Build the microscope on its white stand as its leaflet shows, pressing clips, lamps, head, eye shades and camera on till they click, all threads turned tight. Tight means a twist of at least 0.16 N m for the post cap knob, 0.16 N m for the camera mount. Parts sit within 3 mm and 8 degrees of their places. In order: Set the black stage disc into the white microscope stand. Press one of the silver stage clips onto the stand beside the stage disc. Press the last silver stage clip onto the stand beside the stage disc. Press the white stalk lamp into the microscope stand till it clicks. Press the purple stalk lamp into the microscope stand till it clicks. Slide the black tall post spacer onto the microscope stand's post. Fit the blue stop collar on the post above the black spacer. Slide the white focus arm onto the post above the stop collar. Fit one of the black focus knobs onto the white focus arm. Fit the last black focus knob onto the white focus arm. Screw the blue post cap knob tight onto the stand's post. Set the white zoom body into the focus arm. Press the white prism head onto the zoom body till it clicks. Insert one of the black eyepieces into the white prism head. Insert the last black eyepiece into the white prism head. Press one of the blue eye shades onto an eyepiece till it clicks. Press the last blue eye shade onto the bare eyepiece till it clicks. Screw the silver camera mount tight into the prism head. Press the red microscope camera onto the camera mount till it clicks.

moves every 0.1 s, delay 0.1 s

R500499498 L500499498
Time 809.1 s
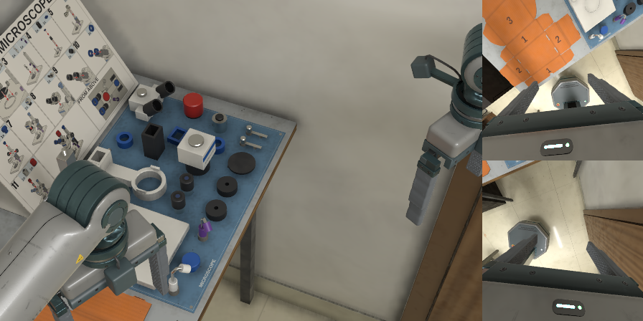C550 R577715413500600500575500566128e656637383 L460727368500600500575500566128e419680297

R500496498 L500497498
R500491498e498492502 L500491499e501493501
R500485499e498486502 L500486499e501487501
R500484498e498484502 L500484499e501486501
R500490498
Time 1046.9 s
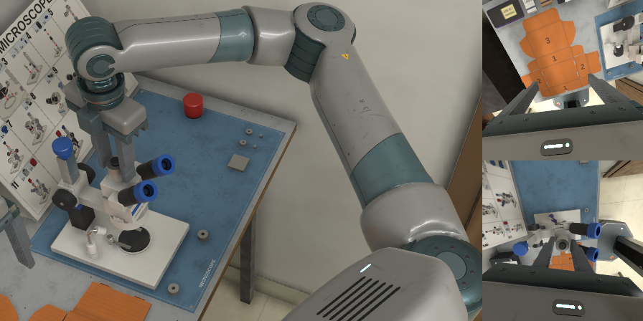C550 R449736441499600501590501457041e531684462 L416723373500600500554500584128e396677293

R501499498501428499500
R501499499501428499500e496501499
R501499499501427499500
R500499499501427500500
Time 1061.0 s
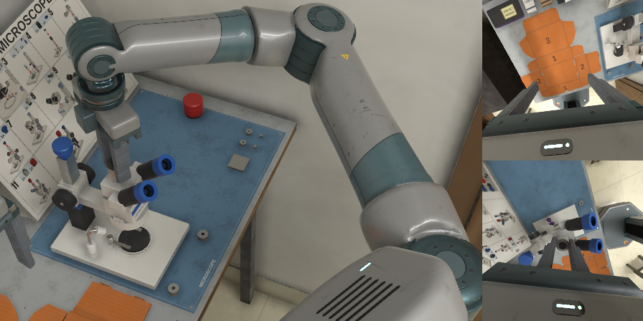C550 R449736441499600500559501420041e531685462 L416723373500600500554500584128e396676293

hold
hold
R501499499500496500500
R501499499501477500500e497499499
R501499499501455499500
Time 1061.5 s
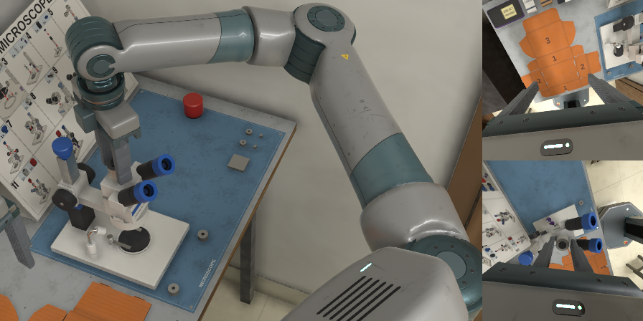C550 R449736441499600500561501421041e531685462 L416723373500600500554500584128e396676293

R500499499501438499500
R500499498501431499500
R500499498501428500500e496501499
R501499498501428500500
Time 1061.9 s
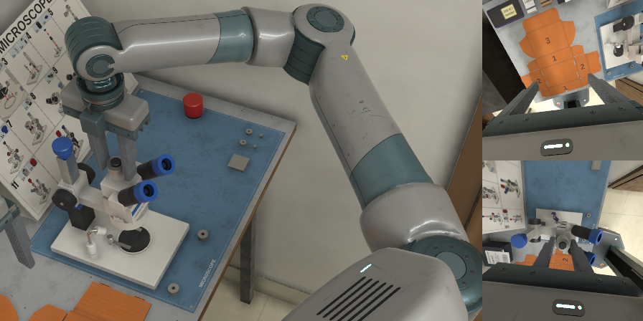C550 R449736441499600501597501476041e531685462 L416723373500600500554500584128e396677293

R501499499501428500500
R501499499501428499500
R500499499501427499500
R500499498501427499500e496502499
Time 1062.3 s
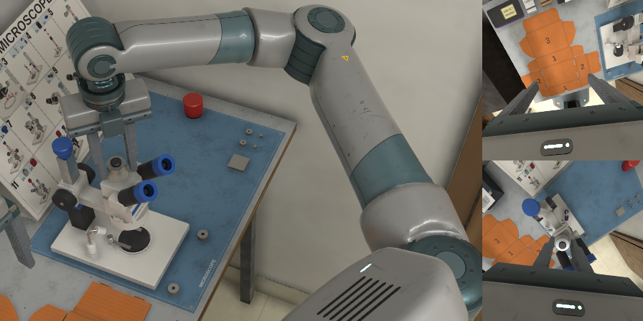C550 R450736441499600501583501555041e531686462 L416723373500600500554500584128e396676293

R500499498501427499500
R501499498501428499500
R501499498501428500500
R501499499501428500500e497501499
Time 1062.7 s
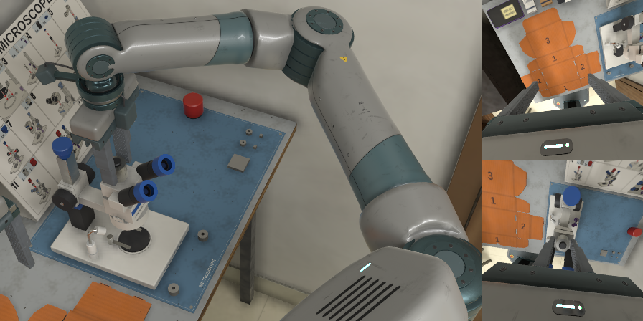C550 R449736441499600501516500599041e530687462 L416723373500600500554500584128e396676293

R500498499501428500500
R500498499501428499500
R500498498501428499500
R501499498501427499500e496501499
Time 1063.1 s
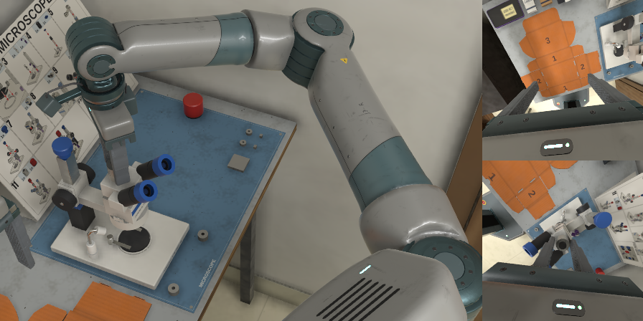C550 R449736441499600500438499579041e530687462 L416723373500600500554500584128e396677293

R501499499501427500500
R501499499501427500500
R501499499501428500500
R500499499501428500500
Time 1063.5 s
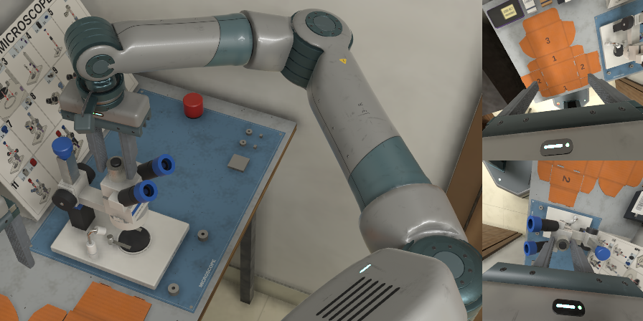C550 R450736441499600500400499508041e530688462 L416723373500600500554500584128e396677293

R500499498501428500500e496502499
R500499498501428500500
R500499498501428500500
R500499499501428499500e497500499
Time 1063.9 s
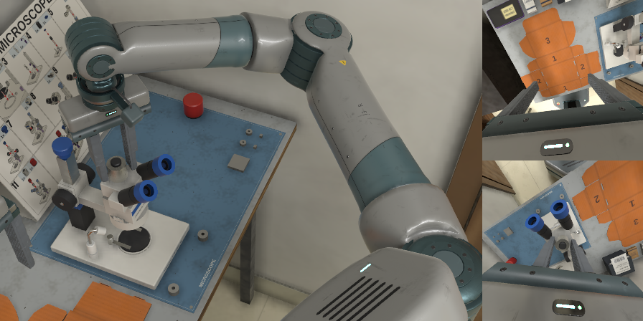C550 R449736441499600501426499432041e530689462 L416723373500600500554500584128e396676293

R500499499501427499500
R500498499501431499500
R501498498501450500500
hold
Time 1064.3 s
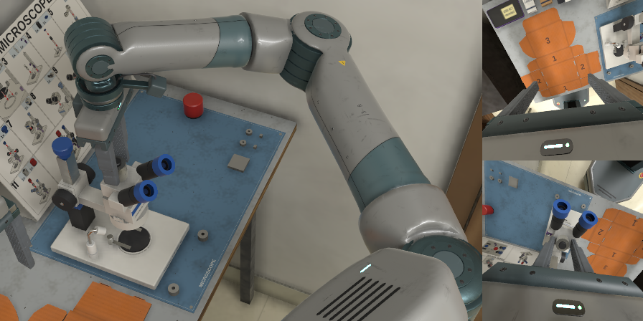C550 R449736441499600501498501400041e530689462 L416723373500600500554500584128e396677293

R501499499500490500500
R501499499500497500482
hold
R500499498500500500500
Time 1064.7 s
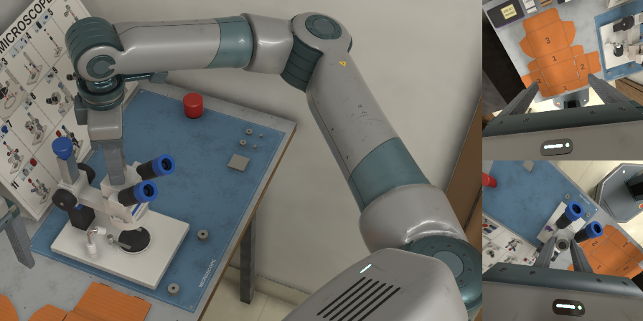C550 R449736441499600501513501401031e530689462 L416723373500600500554500584128e396677293

hold
R500499498500504500500
R500499498500523500490
R500499498499545500500
R500499498499561501500e500499500
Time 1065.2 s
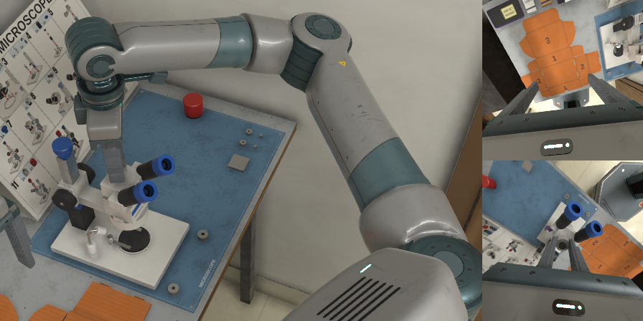C550 R449736441499600501501501400030e530689462 L416723373500600500554500584128e396677293

R500499499499568501500
R500499499499570501500
R500499499499571500500e497497499
R500499499500572500500
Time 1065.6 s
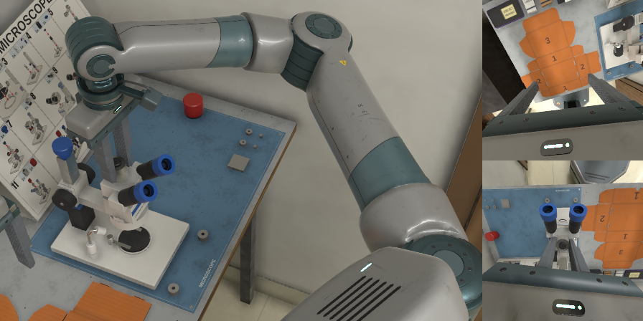C550 R449736441499600500432499427030e530688462 L416723373500600500554500584128e396676293

R500499499500572500500
R501499499500572501500
R501499499500571501500
R501499499500571500500e497498499
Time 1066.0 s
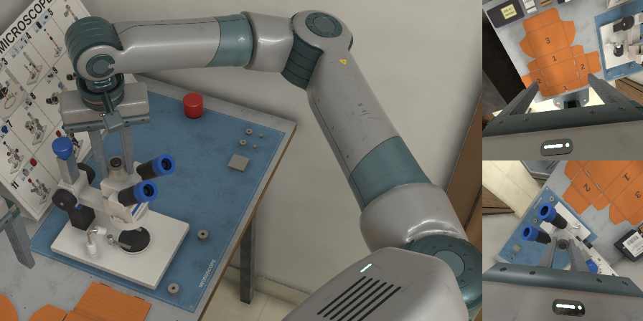C550 R449736441499600500400499500030e530688462 L416723373500600500554500584128e396676293

R501499499500571500500
R501499499500571500500
R501499499500572500500e497498499
R501498499499572500500
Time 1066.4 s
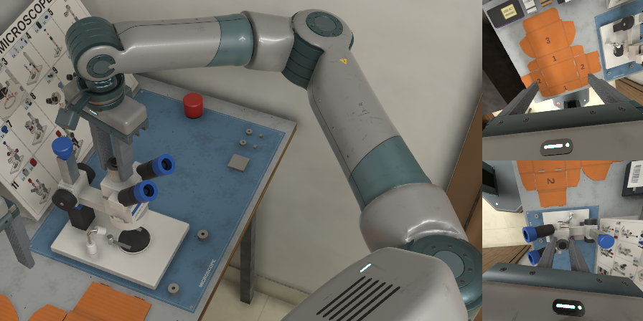C550 R449736441499600500431499572030e531687462 L416723373500600500554500584128e396676293

R501498498499572500500
R501498498499571500500e497497499
R501498498499571500500
R501498498499571500500
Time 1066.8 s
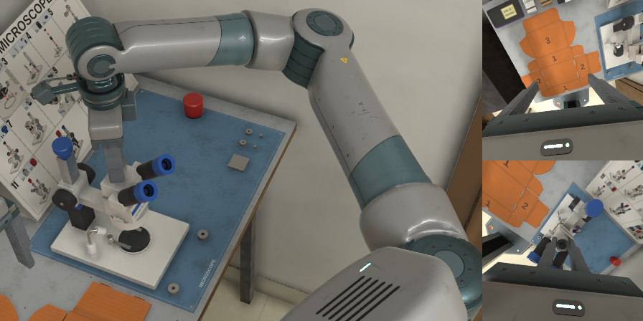C550 R449736441498600500506500600030e531687462 L415723373500600500554500584128e396676293

R501498498499571500500
R501498498499571500500e497498499
R501498498499572500500
R501498498499572500500
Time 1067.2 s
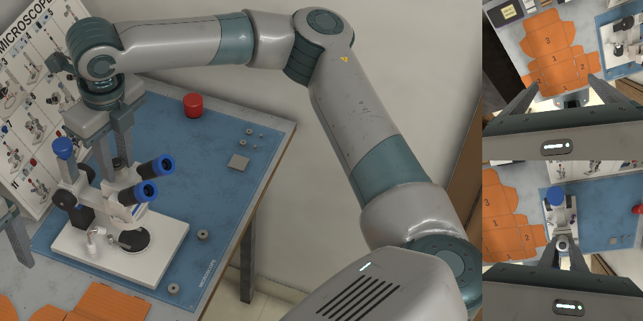C550 R449736441498600501576501565030e531686462 L416723373500600500554500584128e396676293

R501498498499572500500e498496499
R501498498499571500500
R501498498499571500500
R501498498499571500500
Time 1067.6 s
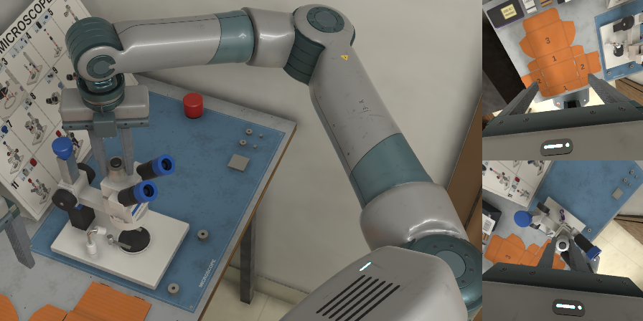C550 R449736441499600501599501489030e531685462 L416723373500600500554500584128e396677293

R501498498499568500500
R501498498499549500500
R500498498500528500500
hold
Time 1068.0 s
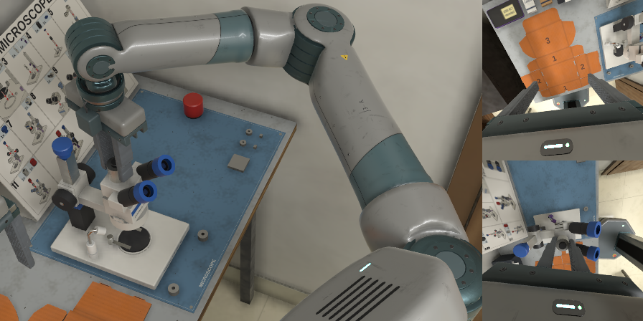C550 R449736441499600500571501430031e531685462 L415723373500600500554500584128e396676293

hold
hold
hold
R500499500500499500500e497498499
R499499500500495500500e497498499
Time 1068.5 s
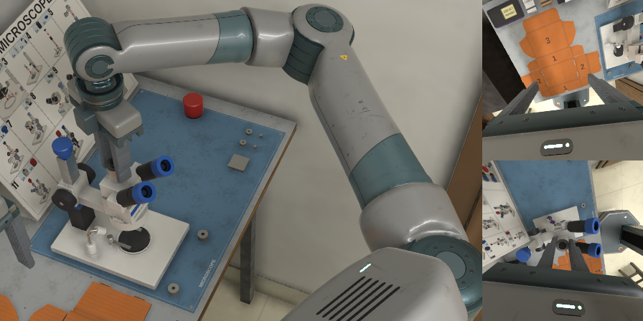C550 R449736441499600500568501427030e531685462 L416723373500600500554500584128e396676293

R499499500500494500500
hold
hold
hold
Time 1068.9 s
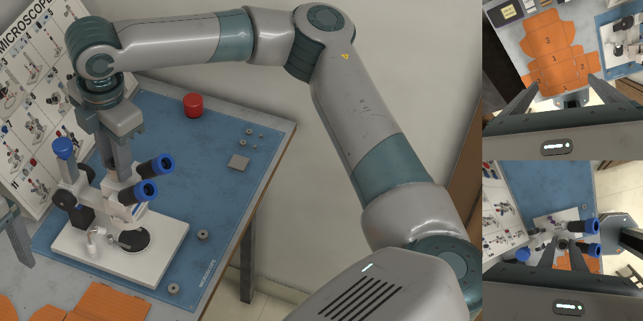C550 R449736441499600500571500430030e531684462 L416723373500600500554500584128e396676293

hold
R500499499501500501512
R501498499500500500500
R501493498500500500500
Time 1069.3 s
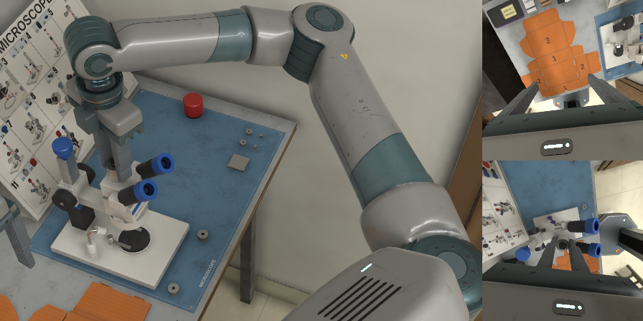C550 R449736441499600500571501430042e531684462 L416723373500600500554500584128e396676293

R502487499
R503477503
R505472511501498500500e504481499
R510480528501492500500e512480501
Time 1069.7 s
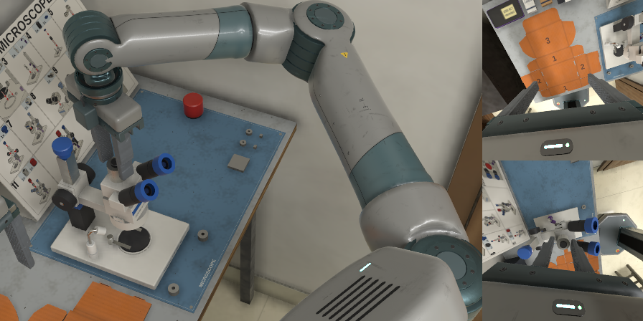C550 R449732442499600500572500430042e531681462 L416723373500600500554500584128e396676293

R515494545503486499517e517488503
R518509556503481499500
R519518561504478499500
R519523561504477499500
